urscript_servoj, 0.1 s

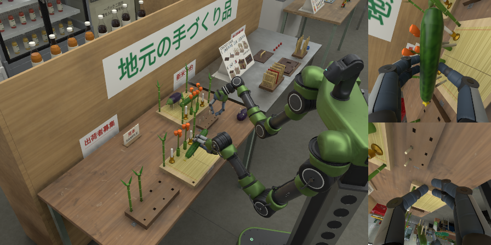R joints 55 24 91 55 -92 144, 492 -564 134, 22 37 -90, -97 0 -24, 5, tips 0 -11 143, 12 12 145, -12 11 145. L joints -39 18 107 15 -96 21, 555 -198 201, 71 -57 -42, -55 -8 -83, 31, tips 0 23 145, 12 -25 146, -12 -24 147. Torso joints 593. Base. Camera 466 1050 1372, 10 -76 -64, -99 -16 3
servoj([0.9681, 0.4242, 1.5837, 0.9553, -1.6002, 2.5107]) # right
rq_move(244) # right
set_thumb([0.000, -0.011, 0.143]) # right
set_index([0.012, 0.012, 0.145]) # right
set_middle([-0.012, 0.011, 0.145]) # right
servoj([-0.6767, 0.3115, 1.8613, 0.2678, -1.6779, 0.3589]) # left
rq_move(193) # left
set_thumb([0.000, 0.023, 0.145]) # left
set_index([0.012, -0.025, 0.146]) # left
set_middle([-0.012, -0.024, 0.147]) # left
set_torso([0.593])
set_base([0.000, 0.000, 0.0000])

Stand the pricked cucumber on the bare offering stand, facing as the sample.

servoj([0.8716, 0.5666, 1.4326, 0.5958, -1.5483, 2.3896]) # right
rq_move(255) # right
set_thumb([0.000, -0.009, 0.143]) # right
set_index([0.012, 0.010, 0.145]) # right
set_middle([-0.012, 0.010, 0.145]) # right
servoj([-0.7642, 0.4721, 1.5735, -0.0214, -1.7403, 0.3261]) # left
rq_move(223) # left
set_thumb([0.000, 0.006, 0.139]) # left
set_index([0.012, -0.013, 0.143]) # left
set_middle([-0.012, -0.011, 0.143]) # left
set_base([0.000, 0.000, 0.0004])
